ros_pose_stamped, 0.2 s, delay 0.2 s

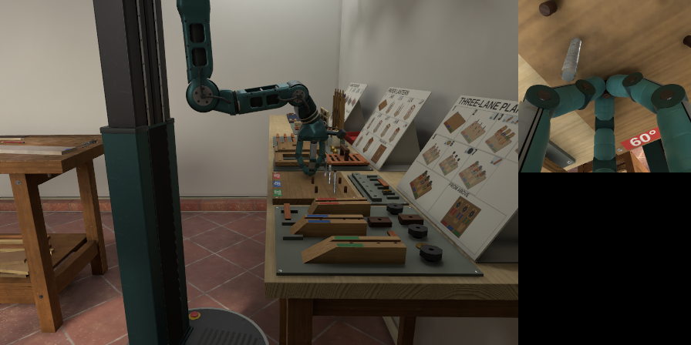R 373 123 30, -3 -7 -100, -76 -64 7, 3, tips 0 -8 152, 9 5 152, -9 5 152. Base. Camera 449 -965 321, -21 94 -26, 98 21 -1
pose: {position: {x: 0.3734, y: 0.1225, z: 0.0305}, orientation: {x: 0.907, y: -0.420, z: -0.001, w: 0.040}}
gripper: {position: 0.0033}
thumb: {thumb_x: 0.0000, thumb_y: -0.0085, thumb_z: 0.1523}
index: {index_x: 0.0094, index_y: 0.0054, index_z: 0.1520}
middle: {middle_x: -0.0091, middle_y: 0.0052, middle_z: 0.1524}
base: {forward: 0.0000, left: 0.0000, turn_left: 0.000}

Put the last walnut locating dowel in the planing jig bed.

pose: {position: {x: 0.3735, y: 0.1225, z: 0.0307}, orientation: {x: 0.906, y: -0.420, z: -0.001, w: 0.040}}
gripper: {position: 0.0092}
thumb: {thumb_x: 0.0000, thumb_y: -0.0111, thumb_z: 0.1525}
index: {index_x: 0.0127, index_y: 0.0072, index_z: 0.1523}
middle: {middle_x: -0.0124, middle_y: 0.0070, middle_z: 0.1528}
base: {forward: 0.0001, left: 0.0000, turn_left: 0.000}
